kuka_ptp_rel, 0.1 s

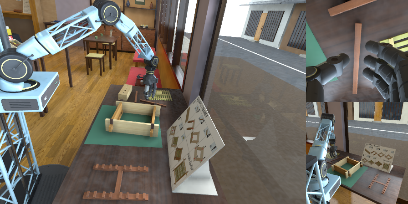R joints -17 55 12 81 -14 45 -25, 772 330 66, 0 0 -100, 52 85 0, 27, tips 0 -27 176, 30 24 178, 0 23 178, -30 23 178. Torso joints 544. Camera 479 -937 663, 23 86 -45, 97 -21 9

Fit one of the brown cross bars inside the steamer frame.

PTP_REL {A1 -0.01, A2 0.31, A3 -0.06, A4 -0.03, A5 -0.05, A6 -0.27, A7 0.00}
GRIP(27.6)
